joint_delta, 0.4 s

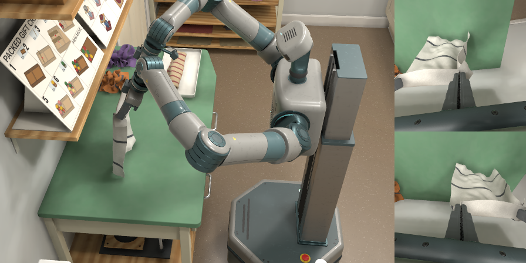R joints 129 9 -101 84 -77 76 -106, 668 62 1107, 49 11 -87, -3 99 11, 2. L joints 129 42 -100 99 99 -81 57, 669 224 1107, 49 -9 -87, 2 100 -10, 3. Torso joints 526. Base. Camera 257 1427 2195, 9 -72 -69, -99 -11 -2

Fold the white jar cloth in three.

R482541499555518506506501 L479480500524521493538501 B500500500
